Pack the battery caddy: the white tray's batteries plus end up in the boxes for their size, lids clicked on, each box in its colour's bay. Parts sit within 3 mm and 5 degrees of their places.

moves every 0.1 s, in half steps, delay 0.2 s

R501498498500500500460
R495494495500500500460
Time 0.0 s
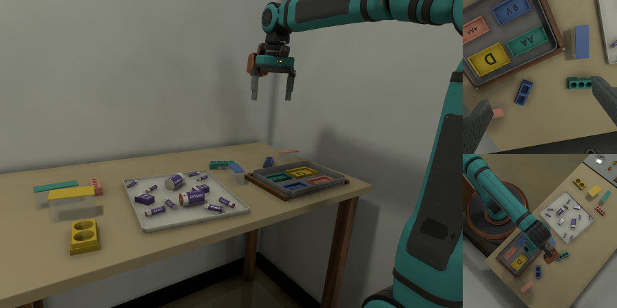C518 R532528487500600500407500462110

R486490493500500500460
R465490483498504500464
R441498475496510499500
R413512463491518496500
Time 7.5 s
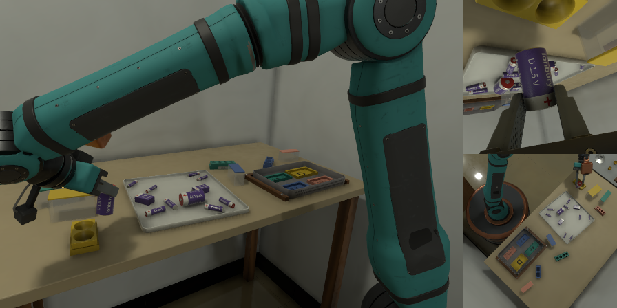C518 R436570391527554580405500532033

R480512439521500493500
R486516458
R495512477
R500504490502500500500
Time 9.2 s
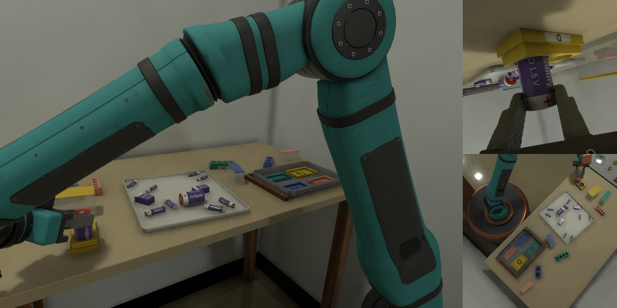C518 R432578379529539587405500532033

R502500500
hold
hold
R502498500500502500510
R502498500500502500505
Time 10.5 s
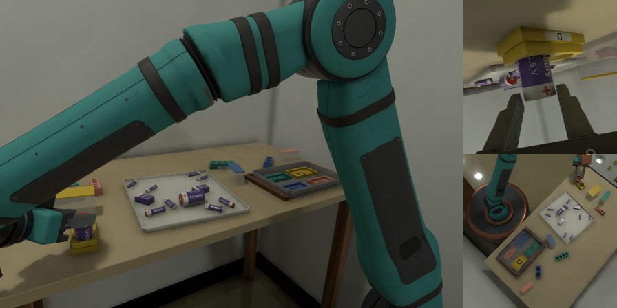C518 R432576379530540587405500533038

R580464586495536503500
R591476600493544504500
R598486603493548504505
R598492603491548506500
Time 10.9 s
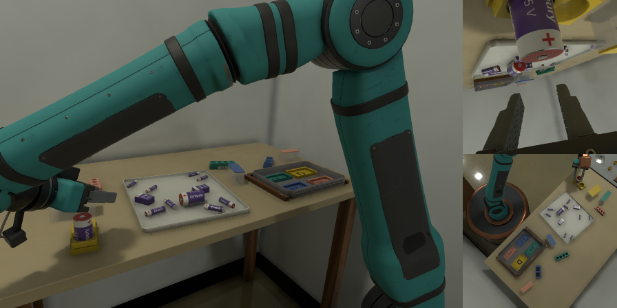C518 R441569390540543581411499545038

R598498603493548506500
R598502603493550506500
R598508603493548506500
R595514599494548508500
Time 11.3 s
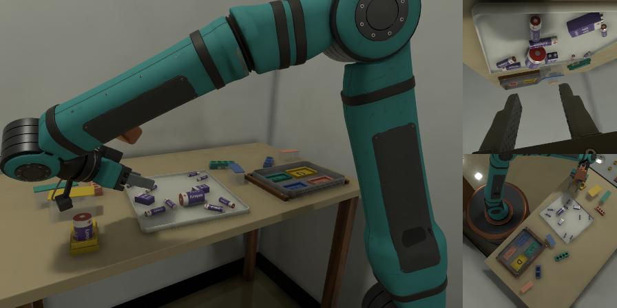C518 R457568407559548565426499567043

R584524587496540507500
R565538567497528505500
R543546543
R523544521
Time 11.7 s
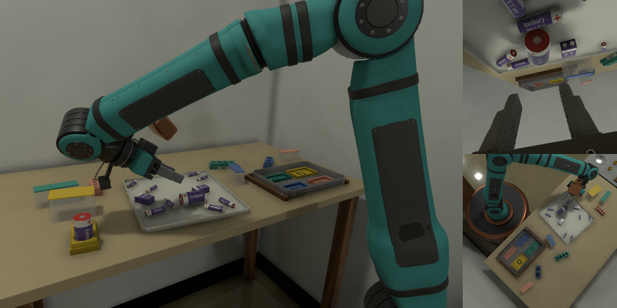C518 R471571422571552547445500583043

R511532510500502500500
hold
hold
hold
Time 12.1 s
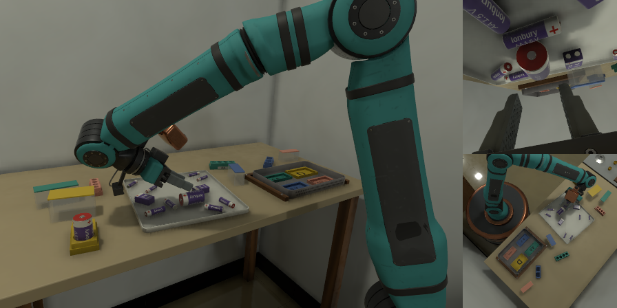C518 R475578427573553544449500586043

hold
R501508498
R501518498500502500500
R501528498
R502534500
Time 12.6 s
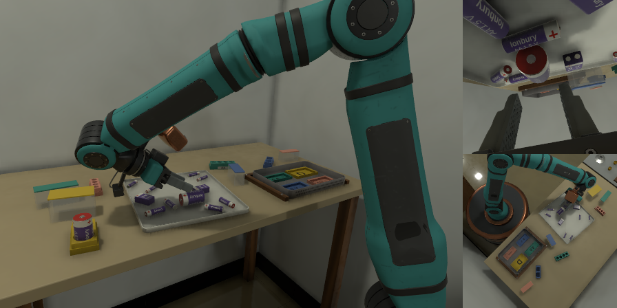C518 R475579427573553544449500586043

R502534500
R502530500
R502520500
R502514500
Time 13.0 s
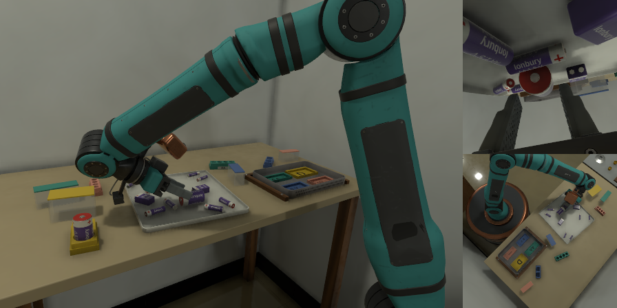C518 R475585427573553543449500586043

hold
hold
hold
R501498498500500502479
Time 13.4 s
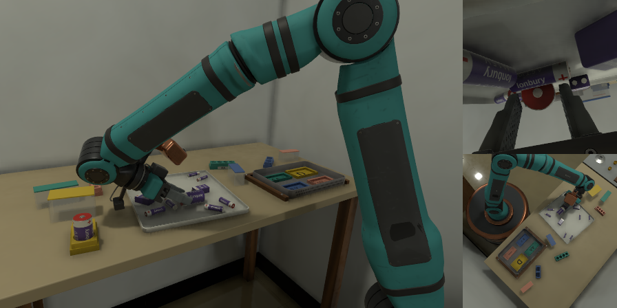C518 R475587427573553543449500586043

hold
hold
R502498500500500500500
hold
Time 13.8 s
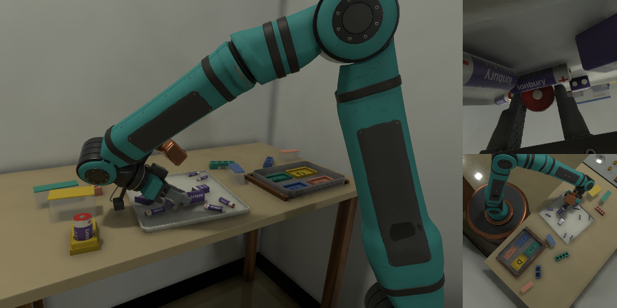C518 R475588427573553543449500586033

hold
R502484500
R501472498
R492454492496496507500
R481446482491492514500
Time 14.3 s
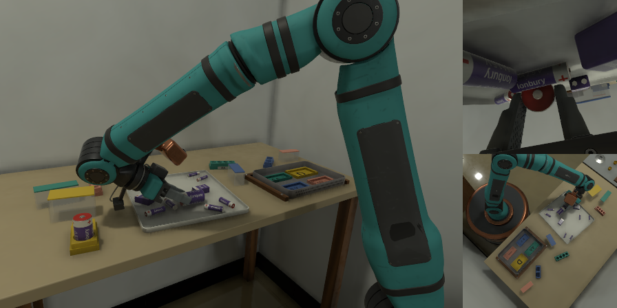C518 R475587427573553543449500586033

R471446474485488524500
R466454469481484531500
R462464468477482534500
R461472466476480536500
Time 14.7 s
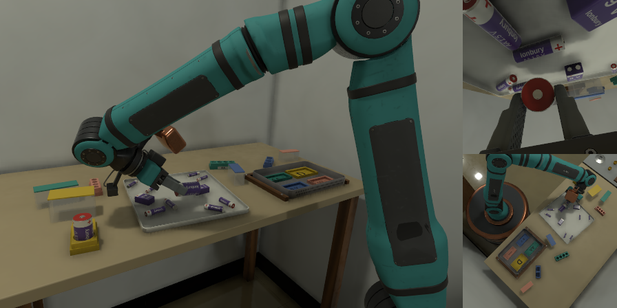C518 R471579424566562543446500584033

R459476464473480535500
R458478462473480535500
R456480463471480535500
R456482463469480536500
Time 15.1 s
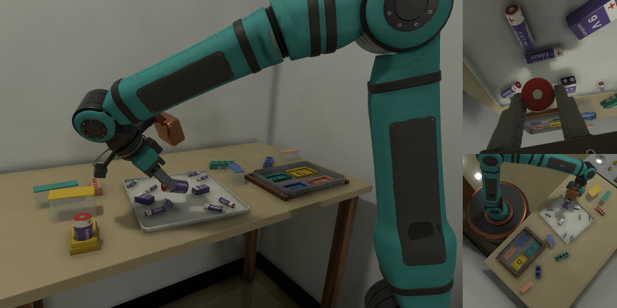C518 R465575418548579539437500577033

R456484463469480534500
R456486463466480532500
R456488463466478532500
R456488463466478530500
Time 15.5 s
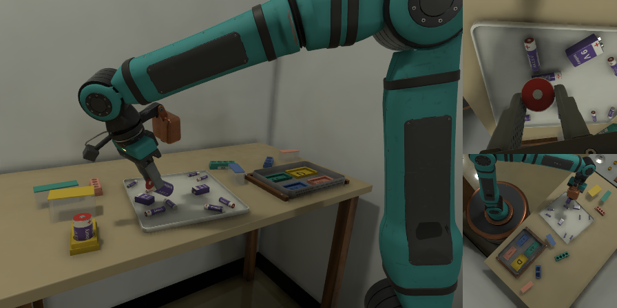C518 R457573412528592529428500570033

R458488462466480530500
R456490463464480529500
R456492463463480527500
R456492463463480525500
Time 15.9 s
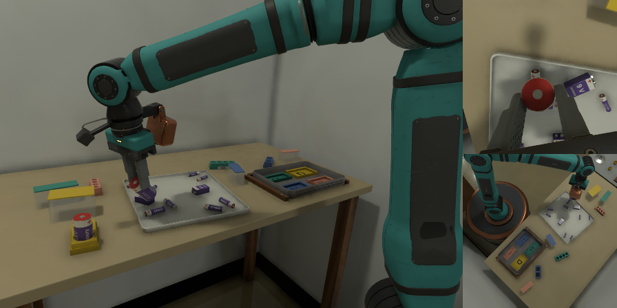C518 R450571406509599512420500561033

R456494463463480525500
R456494463461480526500
R455496463460480524500
R456498463458480522500
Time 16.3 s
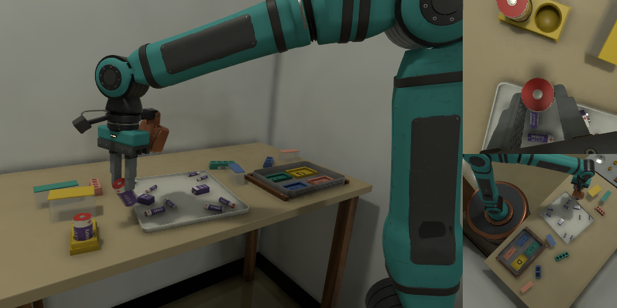C518 R442571400495600491414500551033

R456500463459480520500
R457502465459480518500
R457504467463484517500
R459510466468486514500
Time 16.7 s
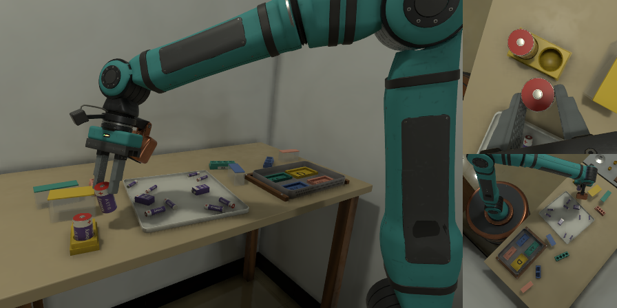C518 R434571393485593465408500539033

R467514471478490509500
R476516477487494505500
R487512487
hold
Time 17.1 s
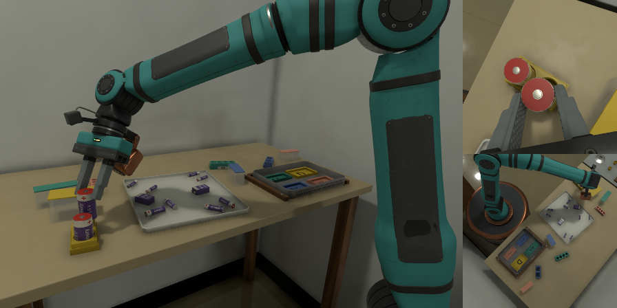C518 R428573389483586452406500533033

hold
hold
R502502500
R502508500498498500500
R502516500
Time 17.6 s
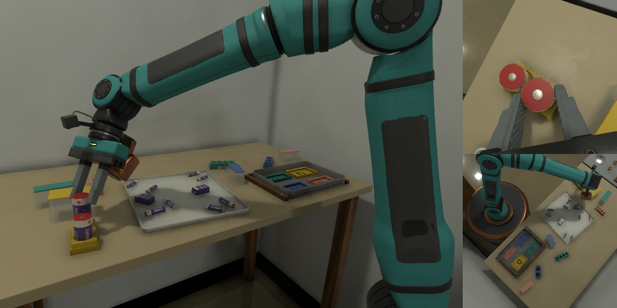C518 R427574388483585450406500533033

R502520500
R504522499
R504522499
R502516500
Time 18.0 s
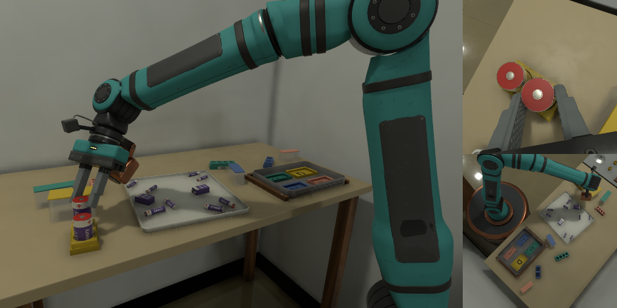C518 R427577388483585450405500532033

R502510500
R502504500
hold
hold
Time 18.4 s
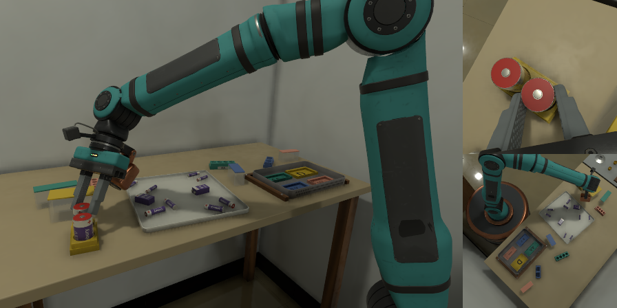C518 R427580388483585450405500532033

hold
R502498500500500500510
R502498500500500500505
hold
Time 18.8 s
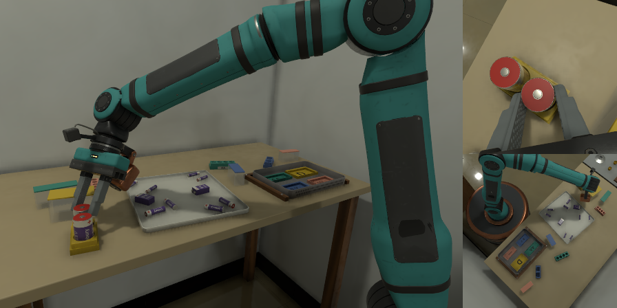C518 R427581388483585450405500532033

hold
R502494500
R506488507
R508478515
R508464527504504499500
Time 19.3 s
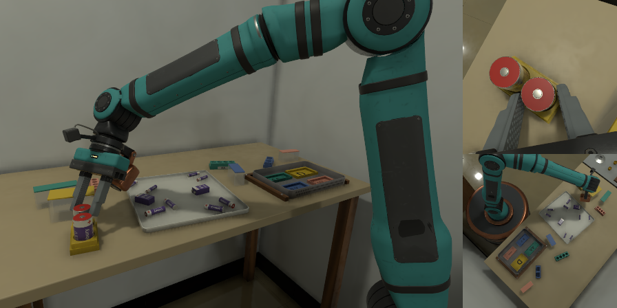C518 R427581388483585450405500532038

R506454536508510498500
R500456535513520495500
R491464531519530492500
R482472527522536491500
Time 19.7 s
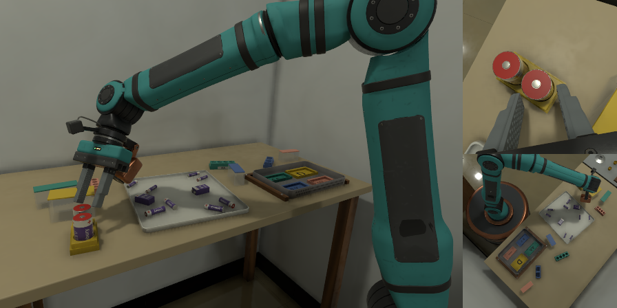C518 R428576392483586451406500534038

R475476526524540488525
R473482527524540486500
R471488525523540484500
R469490524523540482500
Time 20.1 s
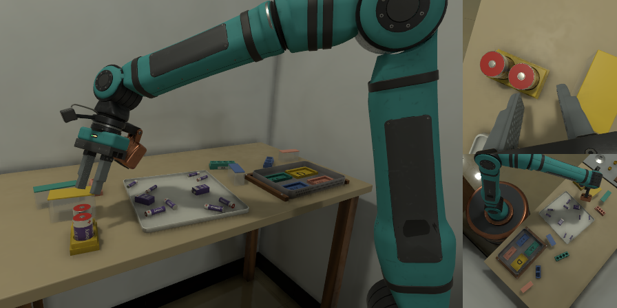C518 R425571397480592467415500553057

R469494524523540482500
R469496526520540481500
R469500524518540481500
R470504523518540479500
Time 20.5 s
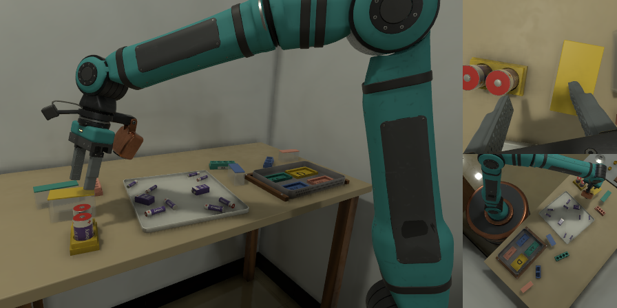C518 R420570401483597481427500569063

R470508521516538480500
R475512516514534480500
R480514513510528483500
R486516509507522488500
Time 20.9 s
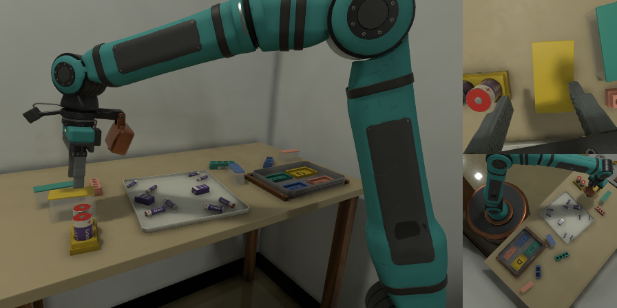C518 R415571405491599494445500583063

R491518506504514491500
R497512503
hold
hold
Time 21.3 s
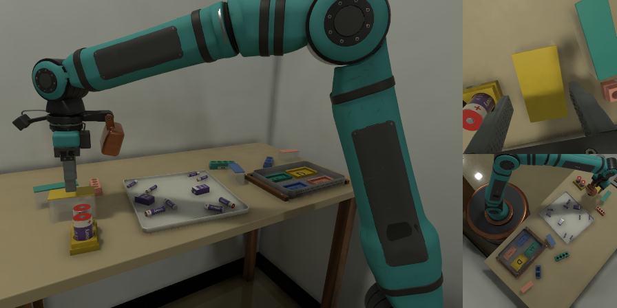C518 R411574407499600500457500590063

R502498500
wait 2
R502506500
R502516500
R502528500
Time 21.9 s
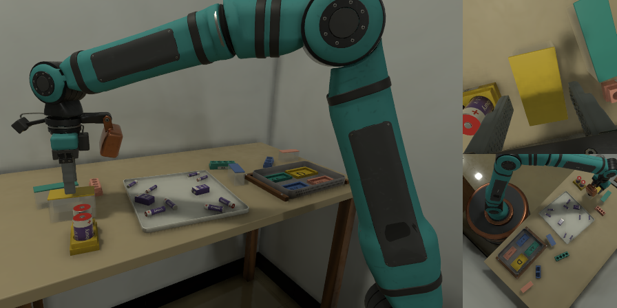C518 R411575407500600500458500591063

R502534500
R502534500
R502530500
R502520500
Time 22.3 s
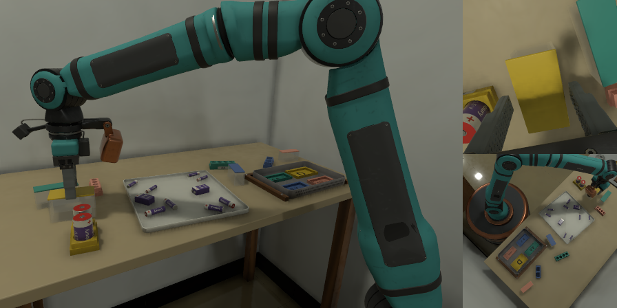C518 R411579407500600500458500591063

R502512500
hold
hold
hold
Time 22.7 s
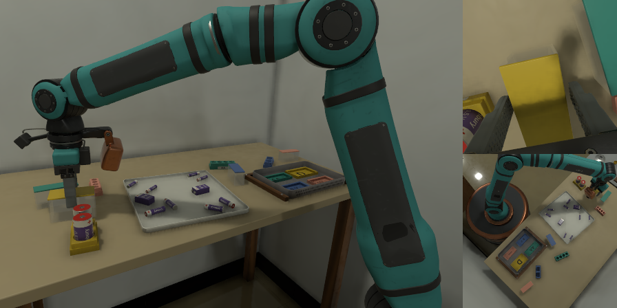C518 R411584407500600500458500591063

R502498500500500500476
hold
hold
hold
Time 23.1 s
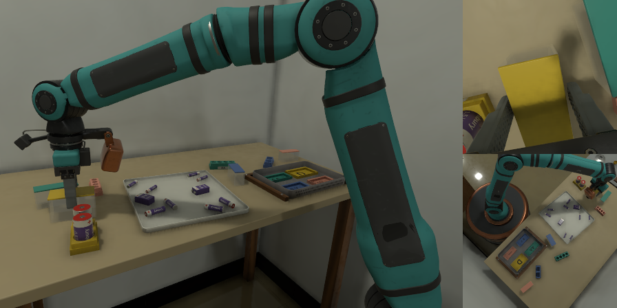C518 R411584407500600500458500591048

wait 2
R501486498
R503472497500498500500
R505458495500490502500
R507452494500478502500
R508452490500468500500
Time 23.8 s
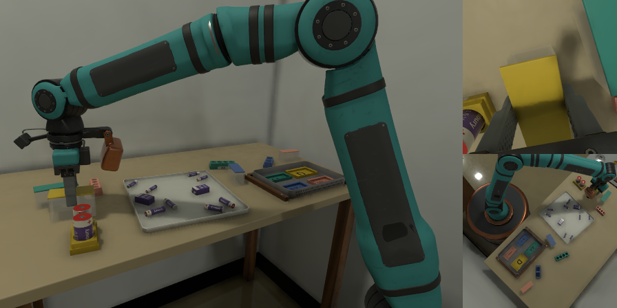C518 R411583407500600500458500591047

R511456487500460500500
R513458485500454500500
R516460482500452500500
R516460480500452500500
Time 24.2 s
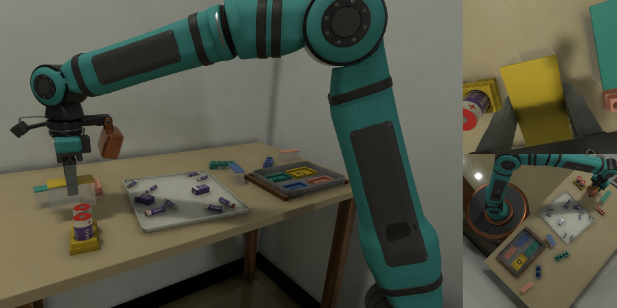C518 R412576406500600500444500583047

R517464476500452500500
R519466475500452500500
R520468473500450500500
R522468472500450500500
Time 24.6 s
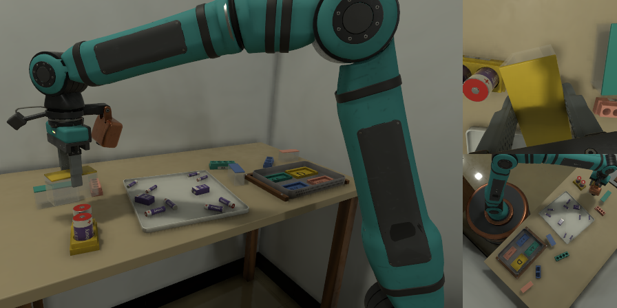C518 R414570403500600500424500565047

R522470472500450500500
R524472472500452500500
R524474470500452500500
R523476468500452500500
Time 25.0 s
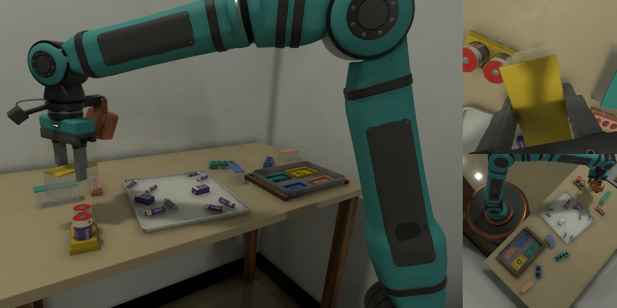C518 R417565399500600500409500541047

R525478467500452500500
R525482467500452500500
R527486467500452500500
R527490465500452502500
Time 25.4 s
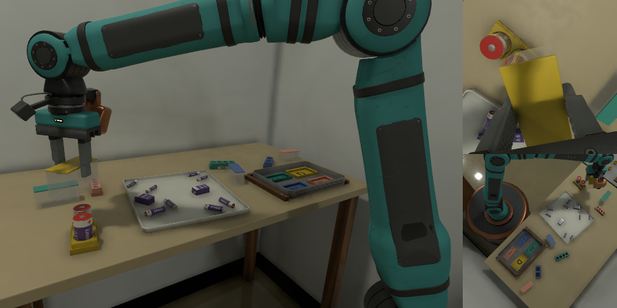C518 R421562394500600500401500514047

R527492465500452502500
R527500465500452500500
R525508467500454500500
R520516473500458500500
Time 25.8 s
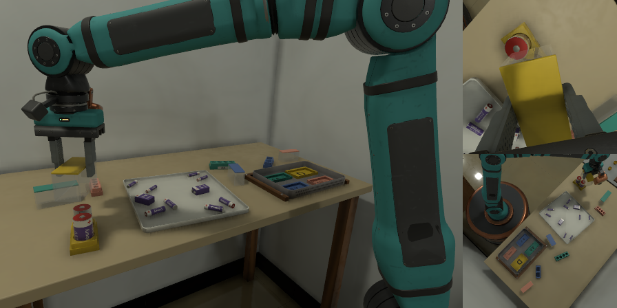C518 R425560388500600500401500487047

R517520477500464500500
R513524485500474500500
R508524492500484500500
R505518497
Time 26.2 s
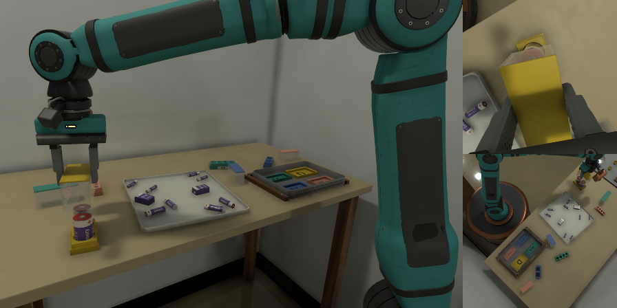C518 R429563383500600500408500461047

hold
hold
hold
hold
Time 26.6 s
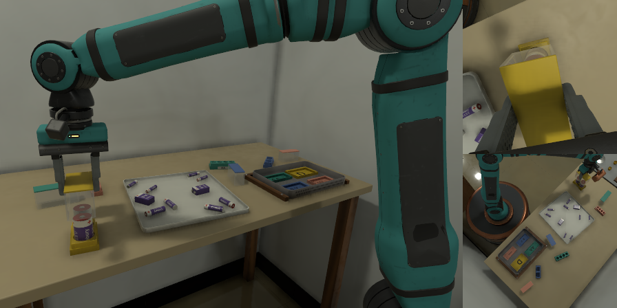C518 R429566383500600500410500456047

R503512497500498500500
R503530497
R501548498
R502556500
R502552500
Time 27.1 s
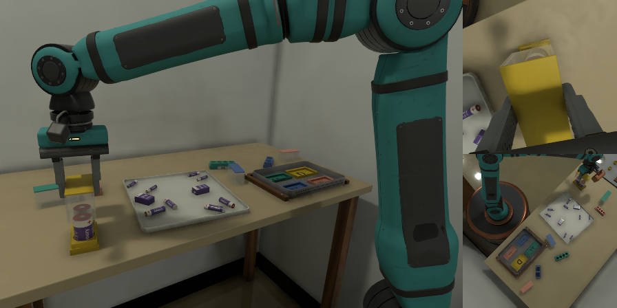C518 R429568383500600500410500456047

R502540500
R504532499
R504526499
R502522500
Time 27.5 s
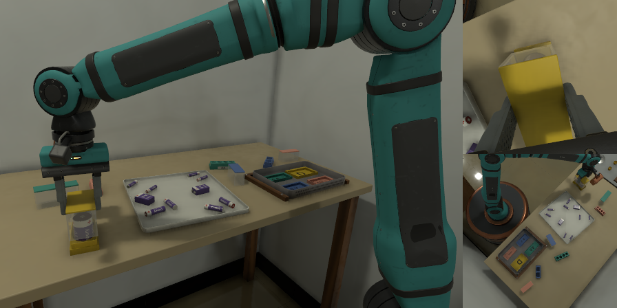C518 R429578383500600500410500456049

R502520500
R502518500
R502518500
R502520500
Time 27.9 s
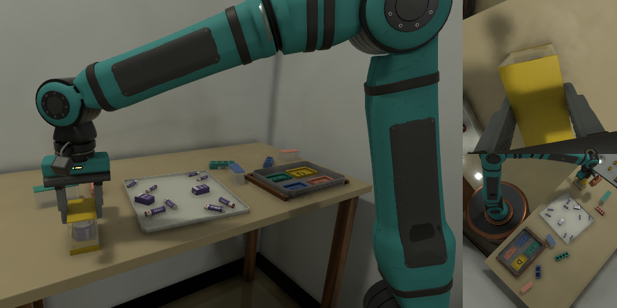C518 R429581383500600500410500456050

R502518500500500500500
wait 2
R502510500
R502502500
R504490499
R504480499
R504474499
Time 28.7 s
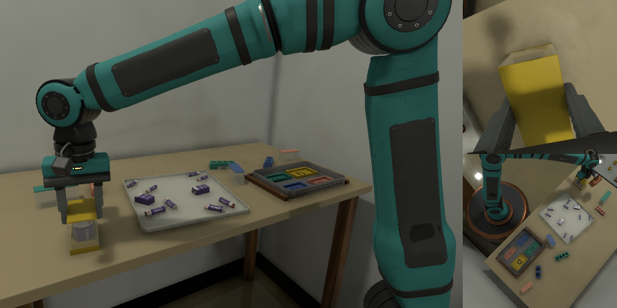C518 R429581383500600500410500456050

R503472497
hold
hold
R502492500
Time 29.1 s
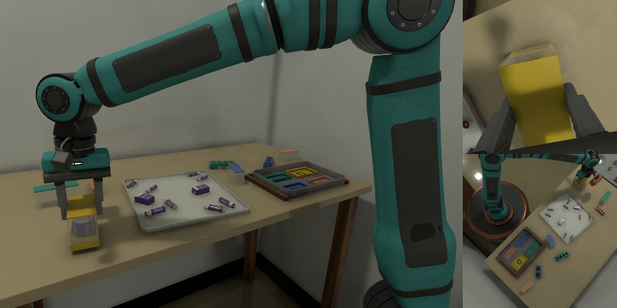C518 R429578383500600500410500456050

R502492500
hold
hold
R502494500
R504488501
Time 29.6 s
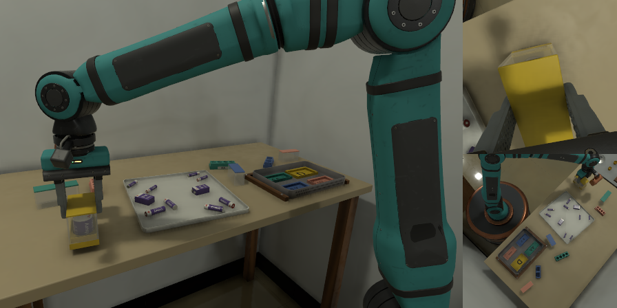C518 R429578383500600500410500456050

R510480506
R523468517500498500500
R543462533500494502500
R563458551500488502500
R585460566500480500500
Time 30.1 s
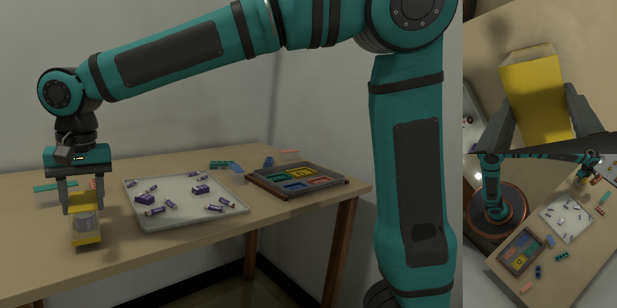C518 R430576384500600500411500455050

R599466580500472500500
R606470584500464500500
R609474588502460500500
R611478589502458500500
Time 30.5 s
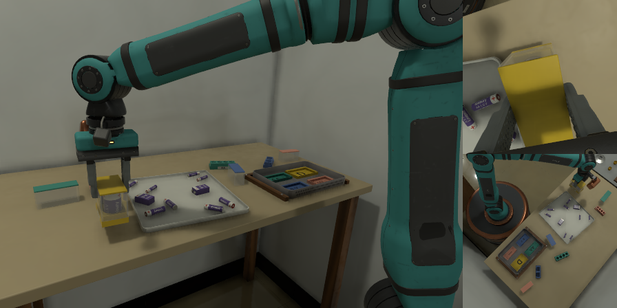C518 R444570396499600500417499445050

R611480589502458500500
R611484589500456500500
R611486589502456500500
R611488591502456500500
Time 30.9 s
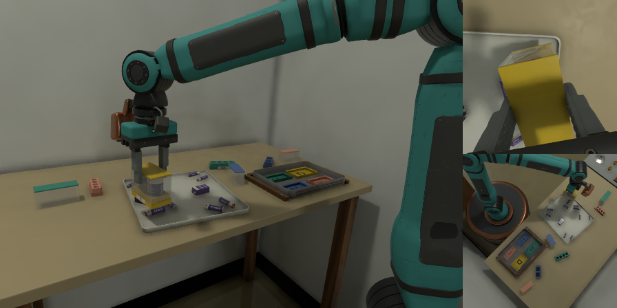C518 R460567408499600500430499429050

R611488591502456500500
R611488591502456500500
R611490591502458500500
R611492591502458500500
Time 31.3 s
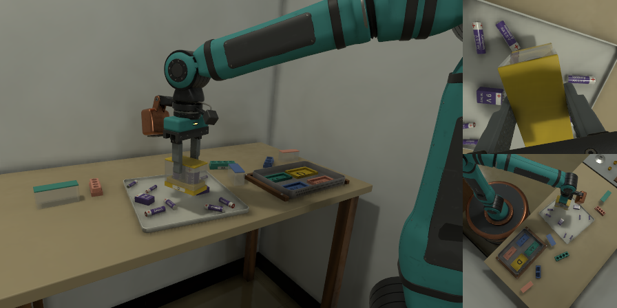C518 R477566423499600500449499414050

R611494591501458498500
R611496591501456498500
R611496591501456498500
R613498589500456500500
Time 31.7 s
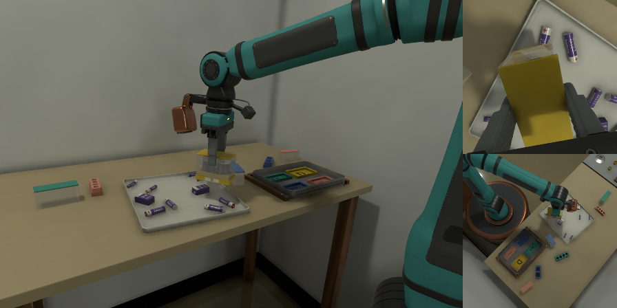C518 R495565438499600500472499404050

R611498591500456500500
R611498591502456500500
R611500591501456498500
R611502591501458498500
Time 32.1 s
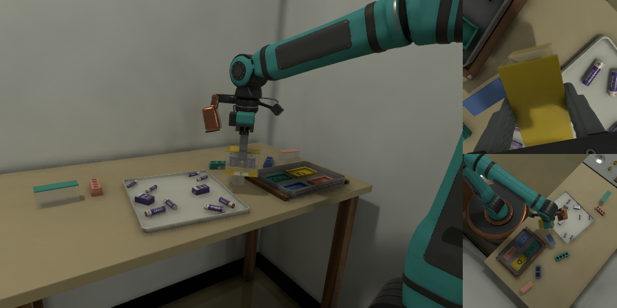C518 R515565455499600499499499400050

R611504591501458498500
R611506591502458500500
R611508591502456500500
R611510591502456500500
